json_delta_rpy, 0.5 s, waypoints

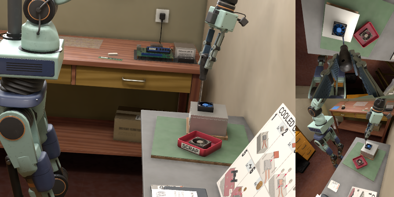R 604 -85 274, -24 -8 -97, 35 -94 -1, 30. Base. Camera 226 -1705 708, 11 94 -34, 99 -8 8

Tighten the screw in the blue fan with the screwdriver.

{"arm": {"position": {"x": 0.7, "y": -2.0, "z": -1.0}, "rotation": {"roll": -0.1, "pitch": 0.1, "yaw": -18.8}, "grip": 0.00}}
